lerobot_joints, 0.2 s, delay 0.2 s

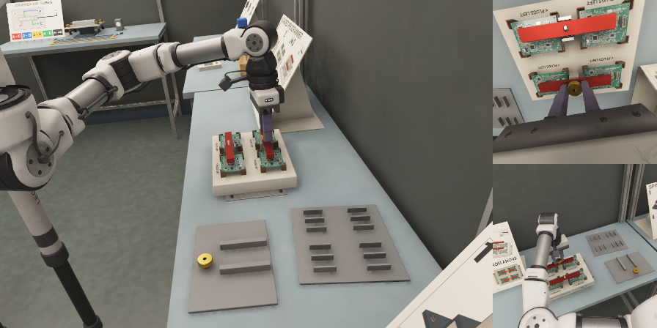R joints -78 95 78 100 84 100 150, 690 236 88, 1 0 -100, -12 99 0, 26. Torso joints 585. Base. Camera 626 -538 474, 1 86 -52, 99 -6 -8
{"j1.pos": -77.9, "j2.pos": 94.5, "j3.pos": 78.4, "j4.pos": 100.0, "j5.pos": 83.6, "j6.pos": 99.8, "j7.pos": 149.9, "grip.pos": 24, "t1.pos": 585.3, "forward.pos": 0.0, "left.pos": 0.0, "turn_left.pos": 0.0}

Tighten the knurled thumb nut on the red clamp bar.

{"j1.pos": -77.7, "j2.pos": 94.4, "j3.pos": 78.3, "j4.pos": 99.8, "j5.pos": 83.6, "j6.pos": 100.3, "j7.pos": 157.9, "grip.pos": 33, "t1.pos": 585.3, "forward.pos": -0.3, "left.pos": 0.2, "turn_left.pos": 0.0}
